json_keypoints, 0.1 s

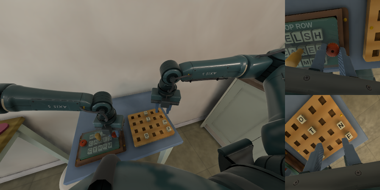R 366 -201 142, 7 -4 -100, -43 -90 1, 40. L 362 40 59, 0 0 -100, -34 -94 0, 25. Base. Camera 110 -25 495, 72 -22 -65, -29 -96 0
{"right": {"points": [358.3, -195.4, 261.3, 379.3, -173.7, 141.3, 353.5, -227.8, 142.0]}, "left": {"points": [361.7, 39.2, 179.5, 354.0, 18.4, 59.4, 369.2, 61.1, 59.6]}, "base": [0.0, 0.0, 0.000]}

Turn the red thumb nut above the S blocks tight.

{"right": {"points": [358.2, -195.2, 261.4, 379.2, -173.5, 141.5, 353.4, -227.6, 142.2]}, "left": {"points": [360.4, 39.7, 179.5, 357.4, 31.5, 59.4, 364.5, 50.2, 59.6]}, "base": [-0.1, 0.0, 0.000]}
